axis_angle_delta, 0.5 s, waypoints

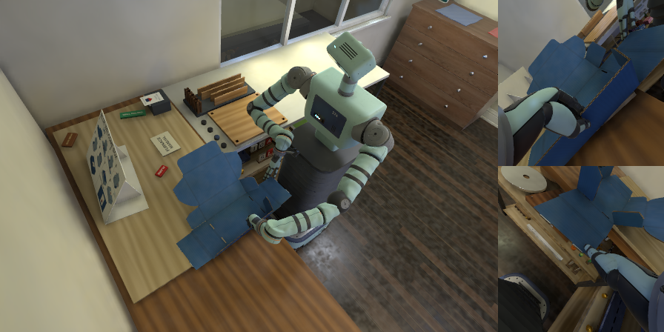R 261 -60 815, -35 8 -93, 94 6 -35, 24, tips 47 87 63, 21 120 82, 4 126 89. L 584 139 870, 0 -11 -99, -2 99 -11, 0, tips 12 -34 103, 18 -44 103, 4 -43 105. Base. Camera 1027 531 2050, -42 -45 -79, -80 60 9

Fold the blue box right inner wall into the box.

right position: -0.5 -0.6 0.9; rotation: 0.00 0.04 -1.00 1.6; gripper: 2.5; thumb: 0.0 0.0 0.0; index: 0.2 0.1 -0.4; middle: 0.0 0.2 -0.4
left position: 0.0 -0.3 -0.3; rotation: 0.29 0.28 -0.91 1.1; thumb: 0.2 -3.1 -1.9; index: -0.2 1.7 -1.0; middle: 0.1 1.4 -0.9
base: 0.0 0.0 0.0
